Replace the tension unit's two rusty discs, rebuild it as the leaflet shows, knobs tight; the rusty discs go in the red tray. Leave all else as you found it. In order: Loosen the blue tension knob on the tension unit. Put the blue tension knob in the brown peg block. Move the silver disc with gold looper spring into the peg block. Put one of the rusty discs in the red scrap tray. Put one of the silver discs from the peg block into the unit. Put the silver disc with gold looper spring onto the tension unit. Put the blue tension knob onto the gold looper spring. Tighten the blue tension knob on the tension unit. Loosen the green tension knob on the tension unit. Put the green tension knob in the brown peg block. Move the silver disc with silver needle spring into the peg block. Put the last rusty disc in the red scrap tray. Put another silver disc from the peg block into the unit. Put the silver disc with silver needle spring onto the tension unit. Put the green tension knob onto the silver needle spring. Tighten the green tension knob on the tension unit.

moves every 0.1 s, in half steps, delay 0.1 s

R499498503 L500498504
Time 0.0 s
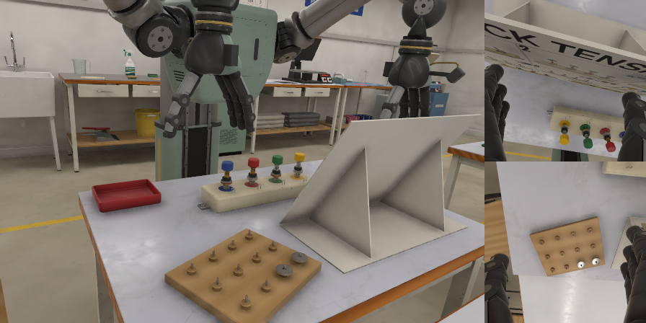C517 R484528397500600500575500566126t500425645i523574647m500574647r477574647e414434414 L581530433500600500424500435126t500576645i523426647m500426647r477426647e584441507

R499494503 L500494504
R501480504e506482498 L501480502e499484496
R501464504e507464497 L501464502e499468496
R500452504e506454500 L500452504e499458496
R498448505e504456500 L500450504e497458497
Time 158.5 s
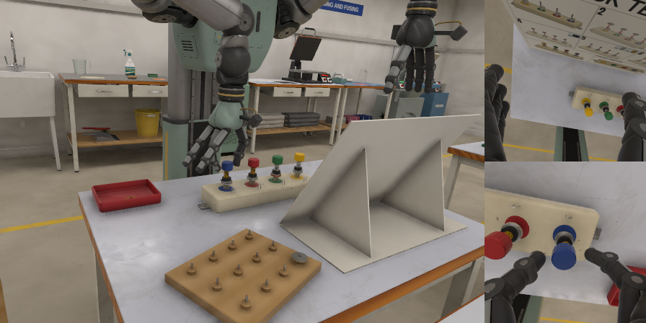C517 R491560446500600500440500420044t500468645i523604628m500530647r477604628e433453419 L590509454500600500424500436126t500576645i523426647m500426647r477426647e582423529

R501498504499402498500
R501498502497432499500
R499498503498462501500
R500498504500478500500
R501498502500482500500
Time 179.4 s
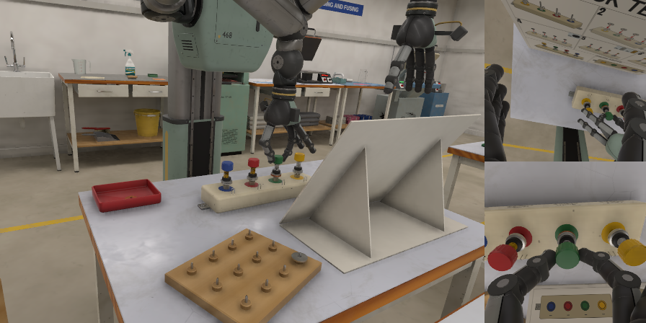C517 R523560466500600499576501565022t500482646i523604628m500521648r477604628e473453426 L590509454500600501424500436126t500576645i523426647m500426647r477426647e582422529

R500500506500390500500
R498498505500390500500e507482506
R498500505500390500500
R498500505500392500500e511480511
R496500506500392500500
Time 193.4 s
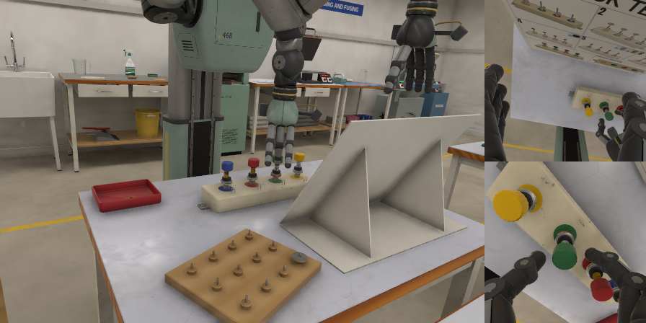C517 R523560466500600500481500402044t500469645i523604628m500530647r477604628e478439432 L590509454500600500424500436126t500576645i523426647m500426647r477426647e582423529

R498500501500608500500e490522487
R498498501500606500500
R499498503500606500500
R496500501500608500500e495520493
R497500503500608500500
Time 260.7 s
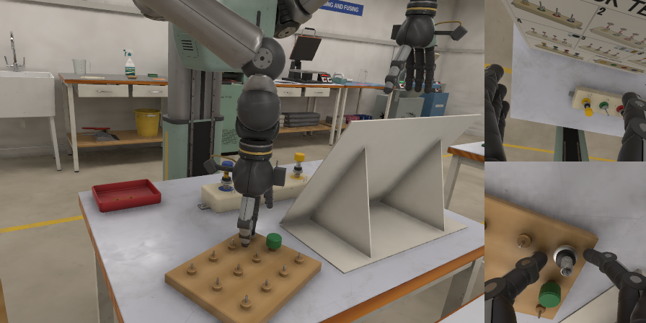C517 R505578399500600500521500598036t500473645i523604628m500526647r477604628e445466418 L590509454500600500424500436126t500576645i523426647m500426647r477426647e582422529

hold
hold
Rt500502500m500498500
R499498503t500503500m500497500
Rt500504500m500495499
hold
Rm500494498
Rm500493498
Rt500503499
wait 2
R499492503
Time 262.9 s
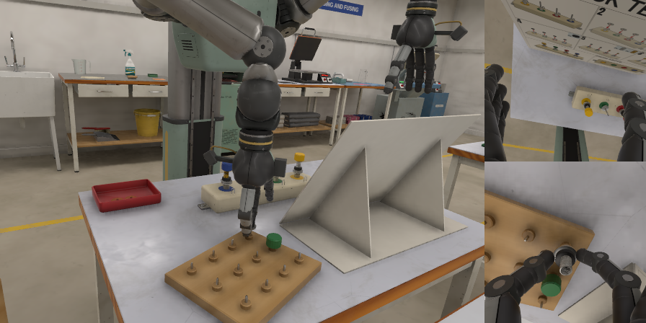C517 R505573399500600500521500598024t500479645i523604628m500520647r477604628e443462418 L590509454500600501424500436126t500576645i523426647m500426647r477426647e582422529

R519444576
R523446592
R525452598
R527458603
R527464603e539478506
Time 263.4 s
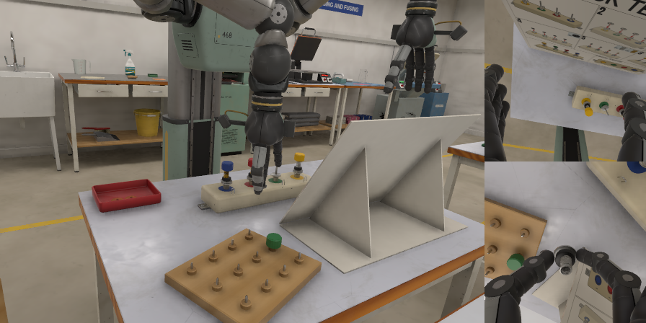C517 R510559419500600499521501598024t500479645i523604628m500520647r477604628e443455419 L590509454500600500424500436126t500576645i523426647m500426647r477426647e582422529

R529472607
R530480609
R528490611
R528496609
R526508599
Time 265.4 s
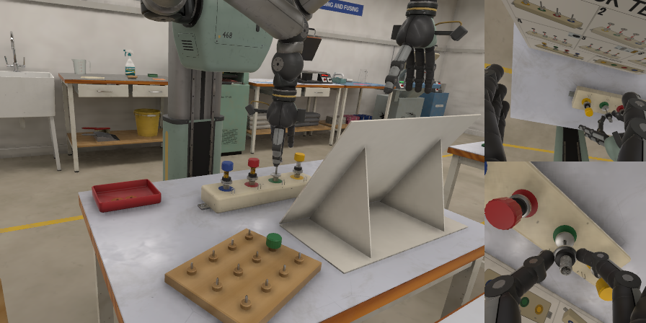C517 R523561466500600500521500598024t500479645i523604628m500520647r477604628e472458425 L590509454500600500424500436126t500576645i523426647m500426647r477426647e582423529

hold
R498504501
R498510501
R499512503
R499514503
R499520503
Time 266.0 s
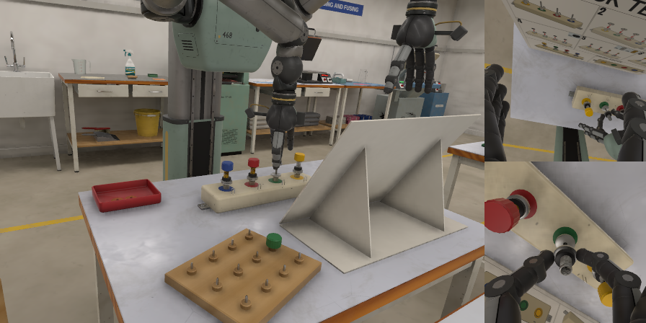C517 R523564466500600499520500598024t500479645i523604628m500520647r477604628e472459425 L590509454500600500424500436126t500576645i523426647m500426647r477426647e582422529

R498522501
R498522501
R499520503
R499512503
hold
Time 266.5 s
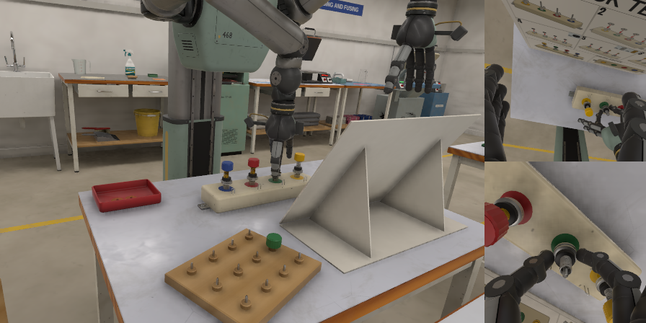C517 R523570466500600500520500598024t500479645i523604628m500520647r477604628e473463425 L590509454500600500424500436126t500576645i523426647m500426647r477426647e582422529

hold
hold
Rt500482499m500512500
R500498500
Rt500481498m500512500
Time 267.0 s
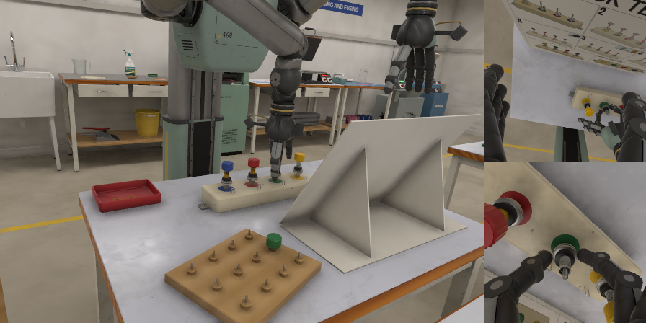C517 R523570466500600500520500598034t500472645i523604628m500524647r477604628e473464425 L590509454500600500424500436126t500576645i523426647m500426647r477426647e582422529

Rt500494499m500505500
R499498503t500503500m500500499
Rt500507501m500498500
hold
Rt500504500
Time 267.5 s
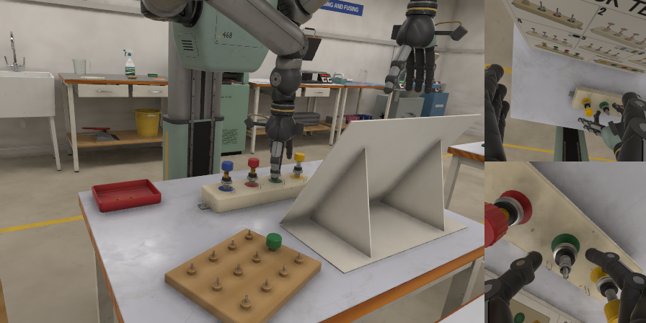C517 R523570466500600500521500598047t500465645i523604628m500530647r477604628e473464425 L590509454500600500424500436126t500576645i523426647m500426647r477426647e582422529

hold
hold
R499480503t500501500
R499460503
R498448501
R498446501501498502500
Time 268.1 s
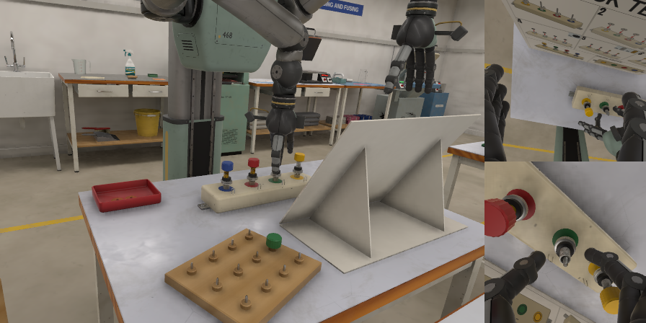C517 R523564466500600499520500598044t500468645i523604628m500530647r477604628e473461425 L590509454500600500424500436126t500576645i523426647m500426647r477426647e582422529

R496448491501488502500e487462499
R493454477500476500500e478462498
R491466461500468500500e467470493
R488482447500464500500
R488490440500462500500
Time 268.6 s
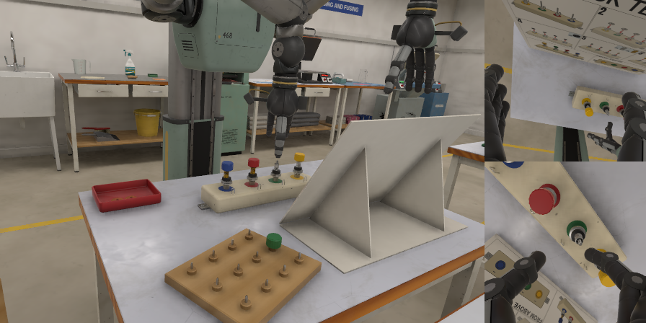C517 R522553459500600500501500600044t500469645i523604628m500530647r477604628e467451424 L590509454500600500424500436126t500576645i523426647m500426647r477426647e582423529

R487496439500462500500
R486498441500462500500
R486500441498462501500
R488498440497462499500
R486498441499462498500
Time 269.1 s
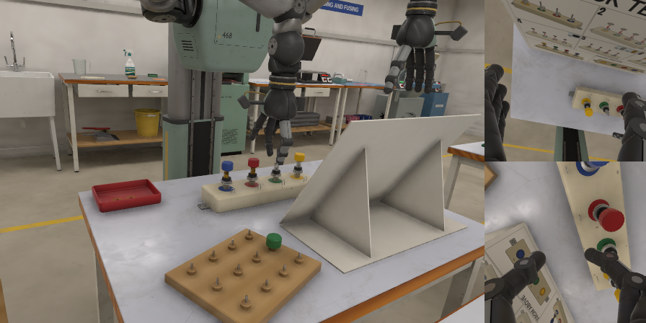C517 R518552442500600500465500594044t500469645i523604628m500530647r477604628e456450421 L590509454500600500424500436126t500576645i523426647m500426647r477426647e582423529

R486498441500462500500
R488498440498462501500e485490499
R488498440497462499500e490488502
R488500442498462501500
R490502442500462500500
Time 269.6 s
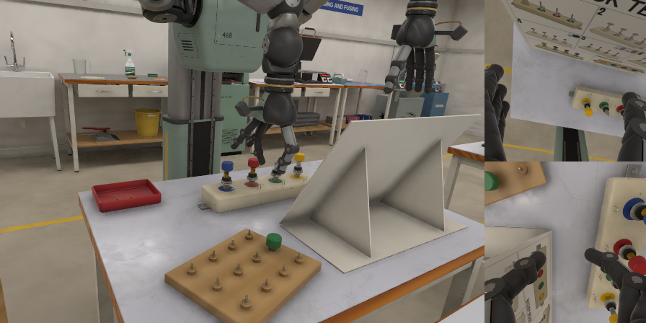C517 R514552425500600500434500575044t500469645i523604628m500530647r477604628e449447420 L590509454500600500424500436126t500576645i523426647m500426647r477426647e582423529

R492504441500462500500
R494508440497462499500
R497512443497462499500e510514498
R500518444498462501500e511526496
R502522445500462500500e518526497
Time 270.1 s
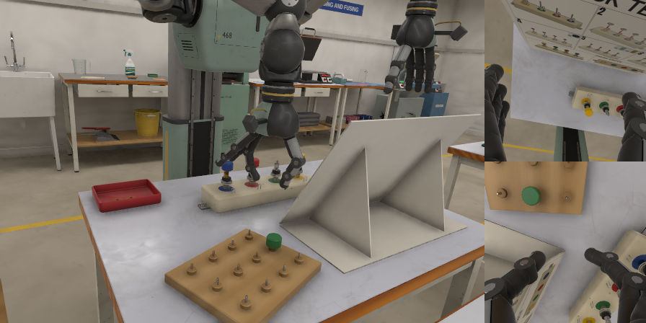C517 R513555408500600500412500547044t500469645i523604628m500530647r477604628e448448420 L590509454500600500424500436126t500576645i523426647m500426647r477426647e582423529

R508526448499462498500e523532498
R509530451497462499500e530532499
R509536456498462501500e535528501
R509540462498462501500e535536501
R508540476497468499500e526538501
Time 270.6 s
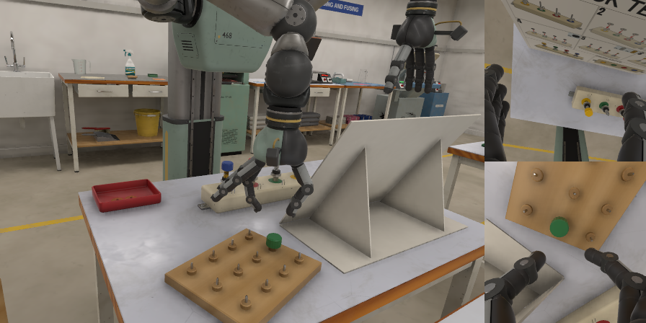C517 R515563395500600500401500516044t500469645i523604628m500530647r477604628e453456420 L590509454500600500424500436126t500576645i523426647m500426647r477426647e582422529

R502534489499476498500e518530502
R499518498500486500500e511520500
Re509510501
R501496502
hold
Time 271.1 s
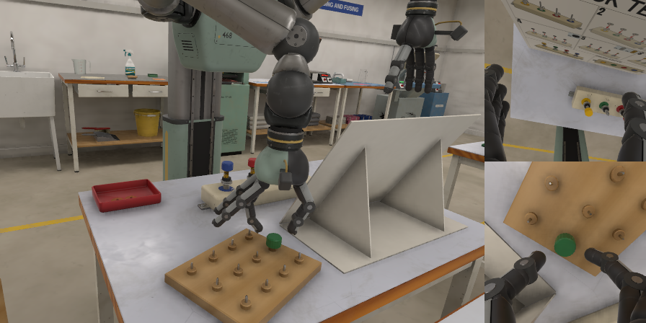C517 R516570391500600500400500496044t500469645i523604628m500530647r477604628e457462420 L590509454500600500424500436126t500576645i523426647m500426647r477426647e582422529

R499500503
R500510500
R501522497
R500526500
R499520503
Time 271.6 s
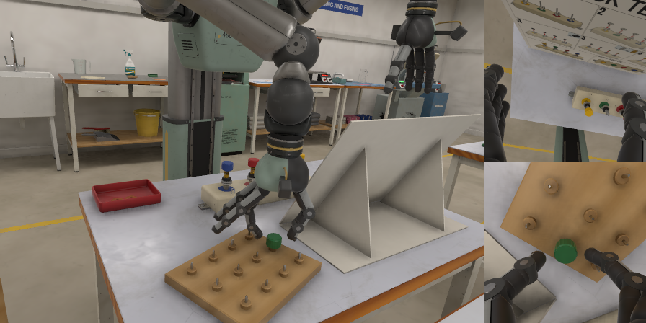C517 R516574390500600500400500497044t500469645i523604628m500530647r477604628e458463420 L590509454500600500424500436126t500576645i523426647m500426647r477426647e582422529

R499510503
hold
hold
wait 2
Rt500510500m500492500
Rt500512500m500488500
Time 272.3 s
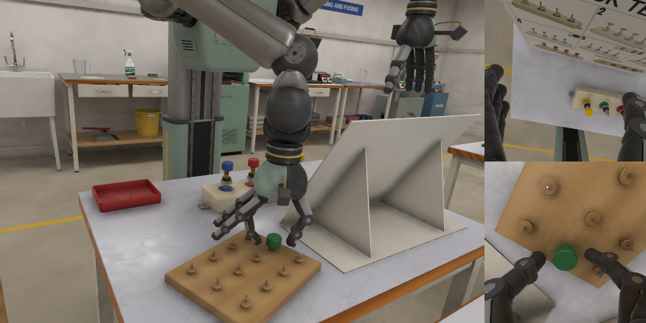C517 R516576390500600500400500497044t500469645i523604628m500530647r477604628e459465420 L590509454500600500424500436126t500576645i523426647m500426647r477426647e582422529

hold
hold
Rt500504500m500496499
Rt500505500m500494499
Rt500507499m500492498
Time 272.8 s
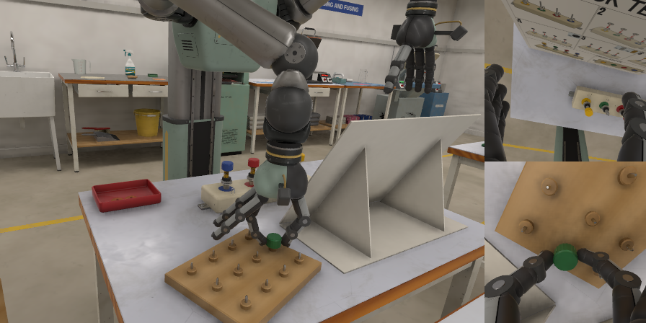C517 R516576390500600500400500497024t500479645i523604628m500520647r477604628e459465420 L590509454500600500424500436126t500576645i523426647m500426647r477426647e582422529

Rt500508499m500490497
Rt500509498m500488496
Rt500509497m500486495
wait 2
R500480504
R500458504499498498500
R497440503499486498500
R491434504500472500500
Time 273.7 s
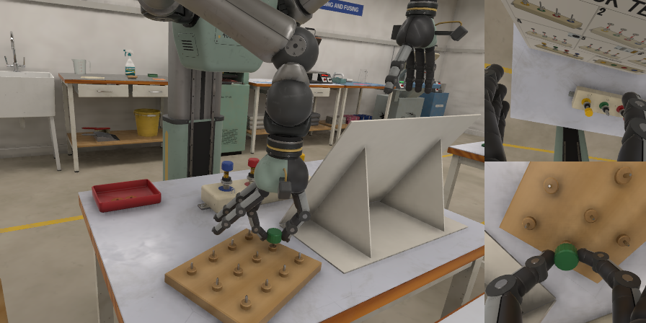C517 R516572390500600500400500496022t500480646i523604628m500520647r477604628e457463420 L590509454500600501424500436126t500576645i523426647m500426647r477426647e582422529

R485432506500464500500e483466500
R480432510498462501500e474470499
R482440526498462501500
R488450546501460502500
R496468562501462502500
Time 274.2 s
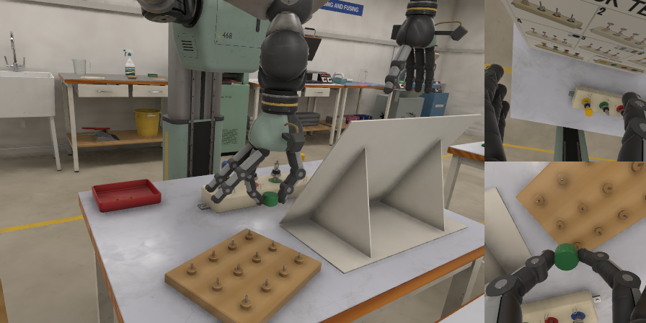C517 R512555393501600499406500465022t500480646i523604628m500520647r477604628e448452419 L590509454500600501424500436126t500576645i523426647m500426647r477426647e582423529

R505480569500462500500
R511490571500462500500
R511496571501462502500
R511498573501462502500
R513498572502462499500
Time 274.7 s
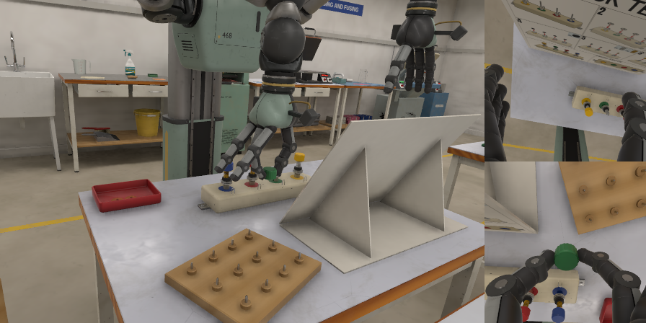C517 R513550411500600499426499433022t500480646i523604628m500520647r477604628e446447420 L590509454500600500424500436126t500576645i523426647m500426647r477426647e582423529

R514498574502462499500
R511498573500462500500
R513498572500462500500
R513498572500462500500
R511498573500462500500e533488508
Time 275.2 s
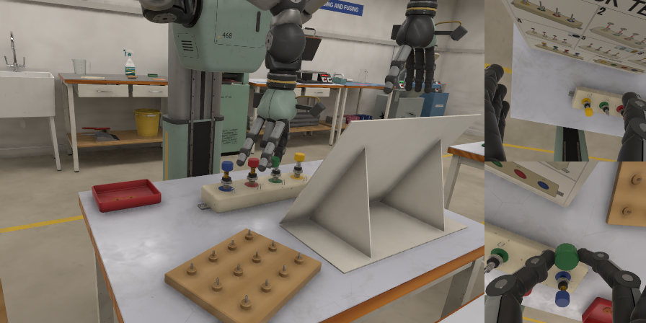C517 R517550430500600500455500411022t500480646i523604628m500520647r477604628e451445421 L590509454500600500424500436126t500576645i523426647m500426647r477426647e582423529

R511498571500462500500
R511500571502462499500
R511500573502462499500
R511500573500462500500
R513500572500462500500
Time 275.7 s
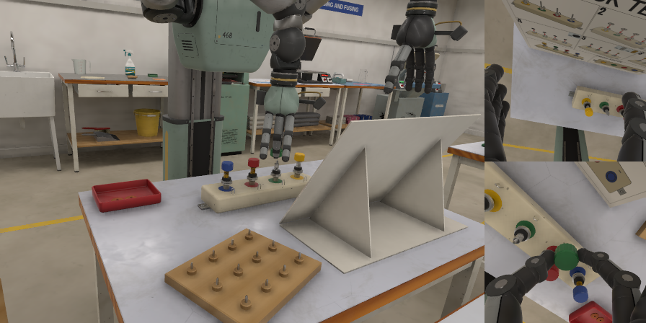C517 R520550449500600500490500401022t500480646i523604628m500520647r477604628e460443424 L590509454500600500424500436126t500576645i523426647m500426647r477426647e582423529

R512508570500460500500
R510518565500462500500
R507526545500472500500
R502528521500482500500
R498520507
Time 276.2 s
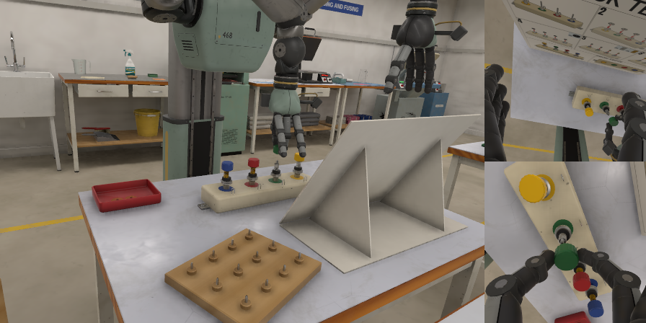C517 R523554465500600499524500403022t500480646i523604628m500520647r477604628e473444428 L590509454500600500424500436126t500576645i523426647m500426647r477426647e582423529

hold
hold
hold
R499502503
R500506504
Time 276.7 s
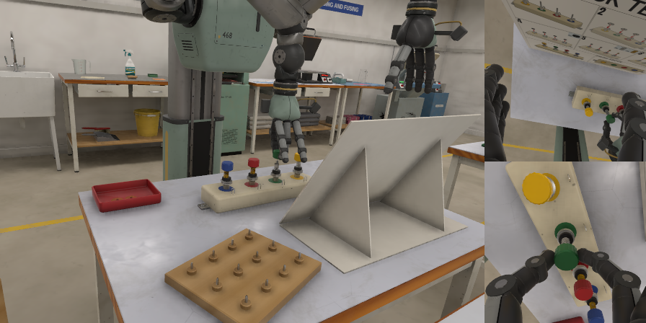C517 R523557466500600500527500404022t500480646i523604628m500520647r477604628e474446428 L590509454500600500424500436126t500576645i523426647m500426647r477426647e582423529

R499508503
R498508501
R499508503
R499506503
R499504503
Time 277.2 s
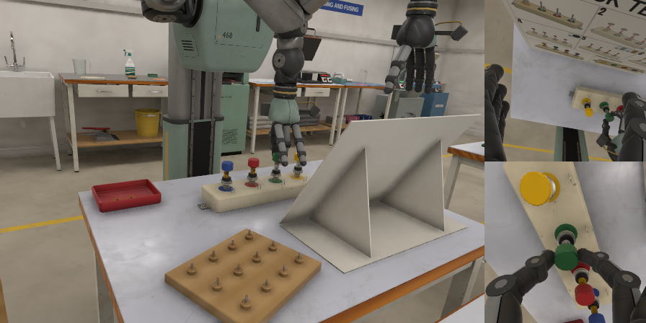C517 R523559466500600500527500404022t500480646i523604628m500520647r477604628e475448428 L590509454500600500424500436126t500576645i523426647m500426647r477426647e582423529

hold
hold
R498498501500544500500e497504497
R500498500500590500500
R499498498500606500500
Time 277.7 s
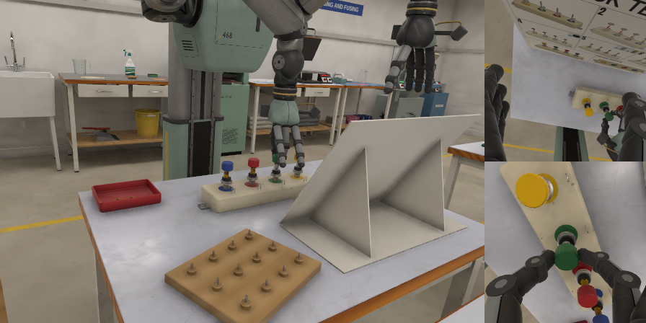C517 R523560466500600500523500403022t500481646i523604628m500520647r477604628e475448427 L590509454500600500424500436126t500576645i523426647m500426647r477426647e582423529

R497498499500606500500
R497500499500608500500e493518494
R498500501500606500500
R496498501500606500500
R496498501500608500500t500501499m500497499
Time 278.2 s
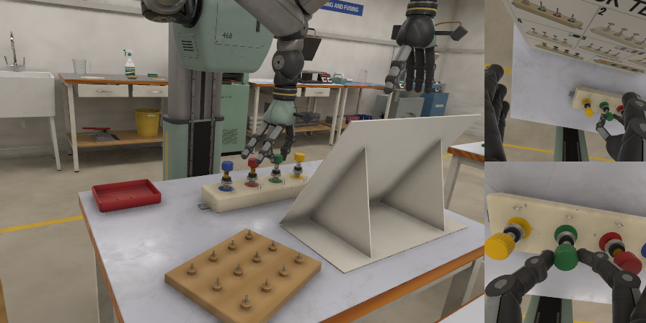C517 R523560466500600500424500435022t500480646i523604628m500520647r477604628e473454426 L590509454500600500424500436126t500576645i523426647m500426647r477426647e582423529

R496500501501606502500t500501498m500495499
R496500501501606502500t500503497m500494498e499514498
R498498501500606500500t500505497m500492498
R499498503500608500500t500507497m500492497e500502500
R499498503500606500500t500509497m500491497e506492504
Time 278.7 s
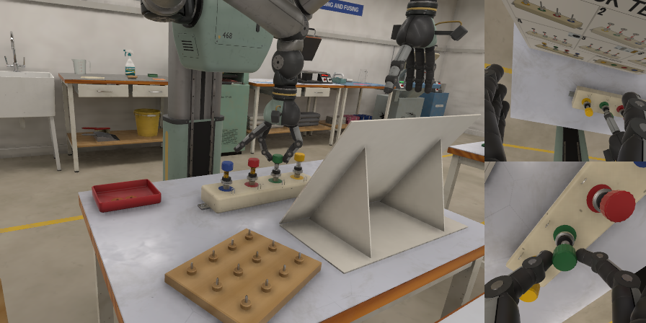C517 R523560466500600500405500530023t500478645i523604628m500519647r477604628e471459424 L590509454500600500424500436126t500576645i523426647m500426647r477426647e582423529

R499498503500606500500
R499498503500606500500
R499498503500608500500t500502501m500498500e499498498
R499498503500608500500t500503502e503486501
R499498503500606500500t500505502m500496499
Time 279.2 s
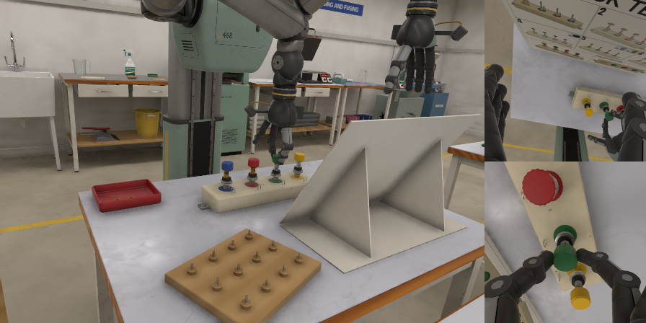C517 R523560466500600500476500597023t500479644i523604628m500520647r477604628e471459424 L590509454500600500424500436126t500576645i523426647m500426647r477426647e582422529

R499500503500606500500t500506501m500493498e497512497
R499500503500608500500t500507499m500491497e503492501
R499500503500608500500t500508497m500489496e505490502
R501500502501606502500
R501500502502606499500e497516499
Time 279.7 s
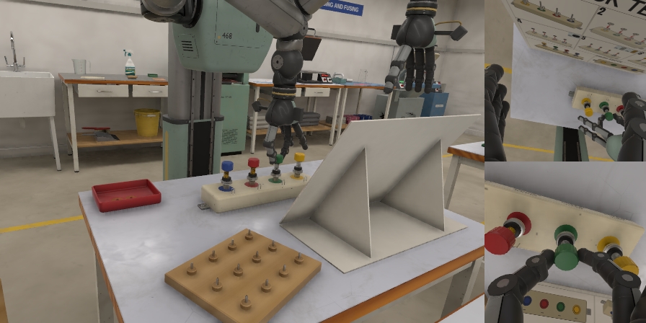C517 R523560466500600499569501572023t500480647i523604628m500520647r477604628e472457425 L590509454500600500424500436126t500576645i523426647m500426647r477426647e582423529

R501500502502606499500e501496502
R501498502500608500500t500501497m500497499e503492501
R501498502500608500500t500501496m500495499
R500500500500608500500t500502495m500493498e494520496
R498500501500600500500t500505495m500491498e488542492
